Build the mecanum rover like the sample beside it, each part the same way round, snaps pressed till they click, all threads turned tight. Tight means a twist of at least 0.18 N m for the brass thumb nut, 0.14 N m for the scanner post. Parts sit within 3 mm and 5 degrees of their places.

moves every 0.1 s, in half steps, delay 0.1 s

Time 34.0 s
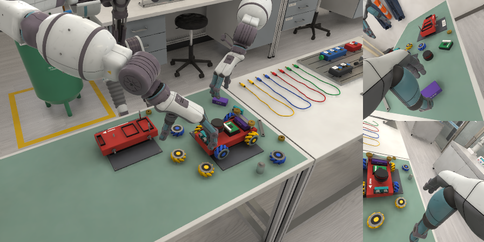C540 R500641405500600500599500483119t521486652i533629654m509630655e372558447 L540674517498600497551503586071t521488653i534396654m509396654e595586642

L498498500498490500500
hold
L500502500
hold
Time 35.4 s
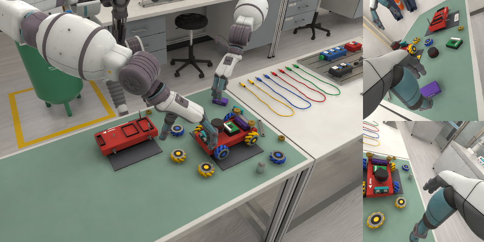C540 R500641405500600500599500483119t521486652i533629654m509630655e372558447 L540679517498600496544504590064t521484653i533400654m509399654e595589641

L502536500t500496500i500505500m500505500
L500526502t500496500i500505500m500505500
L500512500t500496500i500505500m500505500
Lt500496500i500505500m500505500
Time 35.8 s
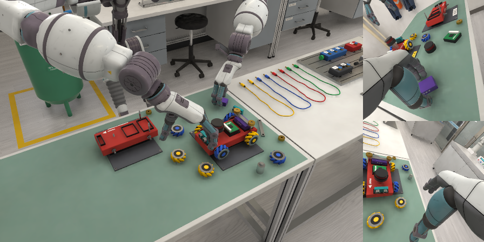C540 R500641405500600500599500483119t521486652i533629654m509630655e372558447 L540686517498600496545504589054t522480653i533406654m509405654e595591639

Lt500496500i500504500m500505500
Lt500496500i500504500m500505500
Lt500496500i500504500m500505500
Lt500496500i500504500m500505500
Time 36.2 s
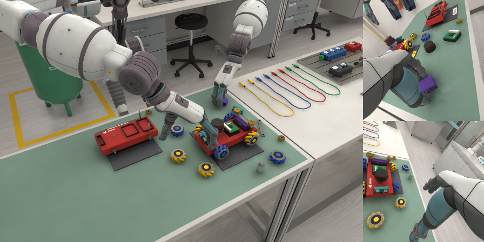C540 R500641405500600500599500483119t521486652i533629654m509630655e372558447 L540686517498600496545504589044t522475653i533411654m509411654e595591639

Lt500496500i500504500m500505500
Lt500496500i500504500m500505500
Lt500496500i500504500m500499500
Lt500495500i500504500m500498500
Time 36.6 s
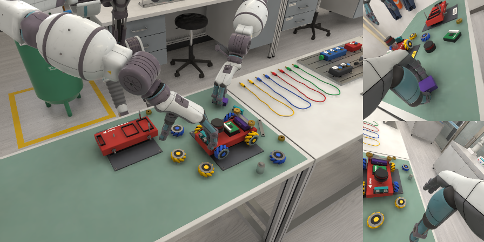C540 R500641405500600500599500483119t521486652i533629654m509630655e372558447 L540686517498600496545504589034t522471653i533416654m509417655e595591639

Lt500499500i500499500m500501500
Lt501488498i499505499m500508498
Lt502477494i499511497m500514496
Lt503468489i498517495m499516494
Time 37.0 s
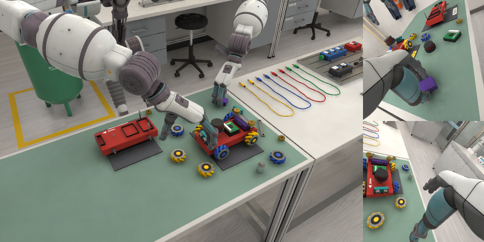C540 R500641405500600500599500483119t521486652i533629654m509630655e372558447 L540686517498600496545504589032t522469653i533417655m509417655e595591639

hold
Lt503468489i498517495m499517494
hold
hold
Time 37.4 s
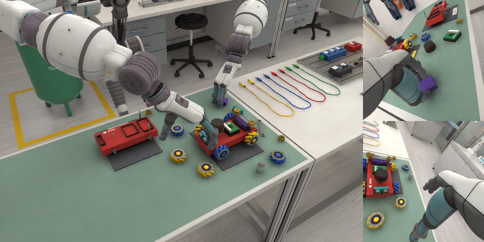C540 R500641405500600500599500483119t521486652i533629654m509630655e372558447 L540686517498600496545504589029t522468653i534418654m509418655e595591639

hold
L500498498
hold
hold
hold
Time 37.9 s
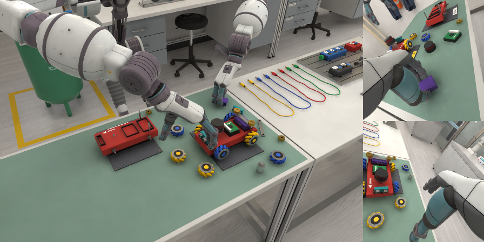C540 R500641405500600500599500483119t521486652i533629654m509630655e372558447 L540686517498600496545504589029t522468653i534418654m509418655e595591639

L488470494500502500500
L473444481500506500500
L443448462502512500500e510488444
L418466445502516500500e511496404
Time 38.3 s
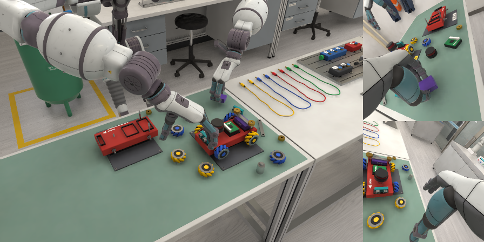C540 R500641406500600500599500483119t521486652i533629654m509630655e373558447 L534678513498600496549504587029t522468653i534418654m509418655e596589634

L408478435502520500500e508504384
L406482433502520500500e504508382
L406482435502520500500e496508378
L406480437502520500500e490504378
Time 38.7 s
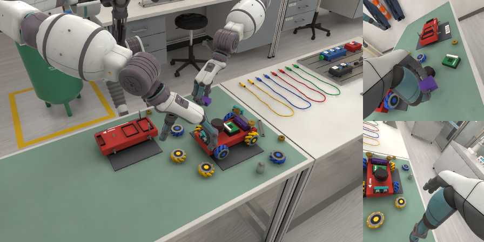C540 R500641405499600500599501483119t521486652i533629654m509630655e372558447 L514673499498600499561502579029t522468653i534418654m509418655e597590608

L406480437502520500500e482500375
L406482437502520500500e476500377
L404480435502520502500e468498379
L406480435502520500500e462498381
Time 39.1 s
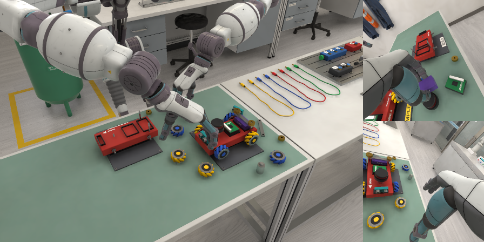C540 R500641405499600500599501483119t521486652i533629654m509630655e373558447 L493669485498600501572501569029t522468653i534418654m509418655e592590581

L406480435500520500500e454498382
L406482437500520500500e448500386
L406480435500520500500e441498390
L408484437500520500500e437502398
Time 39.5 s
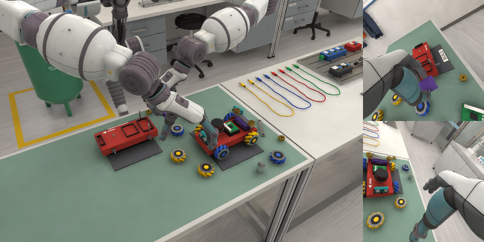C540 R500641405500600500599500483119t521486652i533629654m509630655e372558447 L473665471499600503582499557029t522468653i534418654m509418655e581590556

L422496446500518500500e443508416
L439508460500512500500e452510436
L467510479500506500500
hold
